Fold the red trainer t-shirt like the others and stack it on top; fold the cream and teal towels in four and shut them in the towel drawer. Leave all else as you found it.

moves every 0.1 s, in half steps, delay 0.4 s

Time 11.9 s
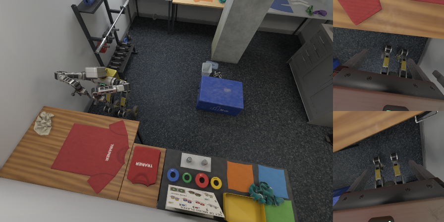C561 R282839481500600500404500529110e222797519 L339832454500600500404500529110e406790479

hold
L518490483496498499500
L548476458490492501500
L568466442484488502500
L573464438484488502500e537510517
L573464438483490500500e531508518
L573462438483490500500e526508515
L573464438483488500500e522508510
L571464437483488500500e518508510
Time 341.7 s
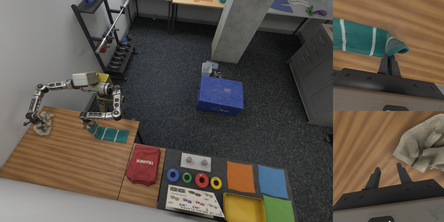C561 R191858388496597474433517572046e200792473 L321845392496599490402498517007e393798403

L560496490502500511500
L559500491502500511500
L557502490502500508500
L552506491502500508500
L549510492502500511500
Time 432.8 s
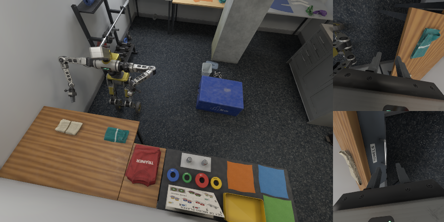C561 R213893496497568426489573568041e210800581 L407843474475591466475460412040e468800547

R516534470481510492500
R508546470473516489500
R501546474472520491500
R496534485478518493500
R497518493489510495500
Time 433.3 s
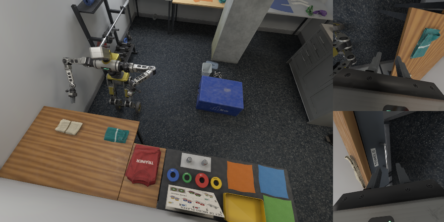C561 R212898493492559420497580560041e213817591 L407842474474591466475460412040e468800547

hold
hold
hold
R499506480492500502494
R498512460485500504500
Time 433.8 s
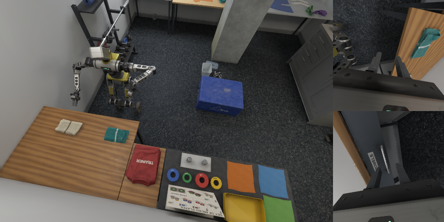C561 R212906489485547413508588546041e224840597 L407842474475591466475460412040e468800547

R499516458485500504494
R498512467488500504500
R497512476489502502500e594578472
R495502472486502503500e604574452
R500508476489500502500e621568432
R505514489e586540447
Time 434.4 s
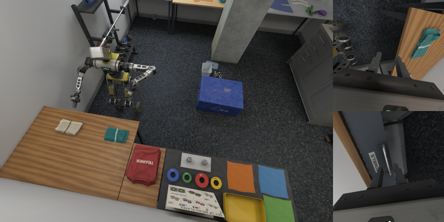C561 R212908482484538409506592538030e241859595 L407842474475591466475460412040e468800547

R506512499501500498500e536514479
Re505502496
hold
hold
hold
